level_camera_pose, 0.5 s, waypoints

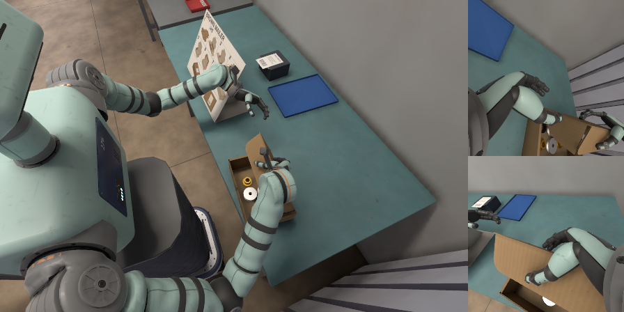R 90 621 333, -46 67 58, 89 34 31, 60, tips 16 -1 104, 18 69 105, 4 74 105. L 72 611 518, 29 10 -95, -81 -50 -30, 50, tips 13 -8 105, 17 -70 105, 3 -71 105. Base. Camera 1589, -2 87 50, 100 3 0
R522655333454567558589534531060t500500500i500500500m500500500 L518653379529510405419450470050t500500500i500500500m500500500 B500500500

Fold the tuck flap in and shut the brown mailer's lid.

R515661332473581552592505540044t496505501i500499500m499497500 L518653379529510405419450470049i500501500m500501500 B500499501
